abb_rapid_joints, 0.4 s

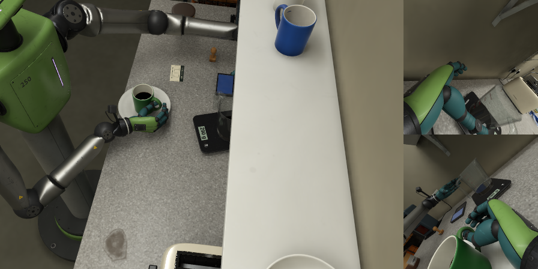R joints 17 10 -66 111 -19 -30 123, 378 227 982, 1 99 -14, 100 -1 1, 14, tips 15 31 125, 21 61 125, 4 60 125, -13 61 122, -28 63 109. L joints 47 52 -30 49 133 -66 -2, 653 424 1058, 7 -97 -23, -100 -8 2, 96, tips 15 28 114, 21 -121 114, 4 -122 116, -12 -122 112, -28 -117 93. Camera 798 -484 2040, -18 52 -83, 91 41 6
T_ROB_R: MoveAbsJ [17.4,9.9,-65.8,110.6,-19.3,-30.2,122.9], vmax, fine, tool0;
T_ROB_R: g_MoveTo 14.3;
T_ROB_R: Set_thumb [14.9,31.3,124.5];
T_ROB_R: Set_index [21.1,60.7,125.3];
T_ROB_R: Set_middle [4.3,60.3,125.1];
T_ROB_R: Set_ring [-12.7,61.0,121.9];
T_ROB_R: Set_little [-27.9,63.1,109.4];
T_ROB_L: MoveAbsJ [46.9,52.3,-29.5,49.0,133.3,-65.6,-1.5], vmax, fine, tool0;
T_ROB_L: g_MoveTo 96.0;
T_ROB_L: Set_thumb [14.8,27.6,114.1];
T_ROB_L: Set_index [21.1,-121.1,114.4];
T_ROB_L: Set_middle [3.6,-121.6,115.9];
T_ROB_L: Set_ring [-12.2,-121.5,112.3];
T_ROB_L: Set_little [-28.1,-116.8,92.6];

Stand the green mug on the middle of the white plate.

T_ROB_R: MoveAbsJ [17.3,10.3,-65.7,110.9,-19.2,-30.3,122.9], vmax, fine, tool0;
T_ROB_R: g_MoveTo 11.7;
T_ROB_R: Set_thumb [14.9,34.3,124.6];
T_ROB_R: Set_index [21.1,60.1,125.3];
T_ROB_R: Set_middle [4.1,60.8,125.1];
T_ROB_R: Set_ring [-12.6,60.7,121.8];
T_ROB_L: Set_thumb [14.8,27.8,114.0];
T_ROB_L: Set_index [20.9,-121.6,114.0];
T_ROB_L: Set_middle [3.6,-121.5,115.9];
T_ROB_L: Set_ring [-12.1,-121.7,112.3];
T_ROB_L: Set_little [-28.6,-118.1,92.0];
